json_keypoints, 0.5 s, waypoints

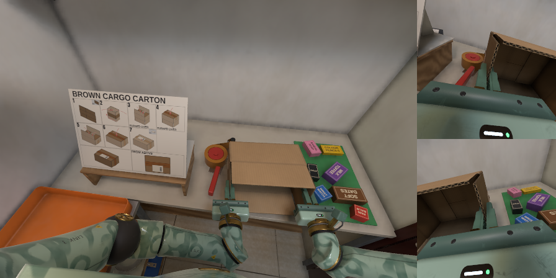R 418 -304 144, 99 2 -11, 2 -100 3, 3. L 411 -41 142, 99 2 -11, 3 -100 3, 3. Base. Head 5 49. Camera 99 6 731, 66 6 -75, 9 -100 0
{"right": {"points": [298.6, -305.4, 157.0, 417.6, -292.0, 143.6, 418.1, -315.0, 144.4]}, "left": {"points": [292.1, -43.5, 155.3, 411.7, -52.1, 142.2, 411.0, -29.2, 141.4]}, "base": [0.0, 0.0, 0.000], "head": [0.086, 0.847]}

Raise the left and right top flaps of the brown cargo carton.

{"right": {"points": [375.5, -324.6, 271.4, 469.9, -309.9, 198.0, 471.1, -329.8, 198.4]}, "left": {"points": [357.1, -61.0, 272.6, 453.3, -66.3, 200.3, 452.1, -46.1, 200.0]}, "base": [-0.2, 0.0, 0.000]}
